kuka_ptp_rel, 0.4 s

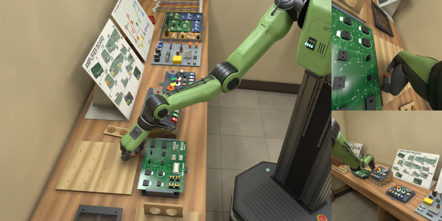R joints 43 4 49 -53 -20, 714 -216 13, 5 -25 -97, 97 23 -1, 8, tips 17 31 106, 18 64 108, 6 44 74, -10 40 66. Torso joints 714. Base. Camera 1008 538 894, -39 -66 -64, -85 52 -2

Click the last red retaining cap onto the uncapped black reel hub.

PTP_REL {A1 0.23, A2 -0.05, A3 -1.57, A4 1.35, A5 -0.01}
GRIP(7.4)
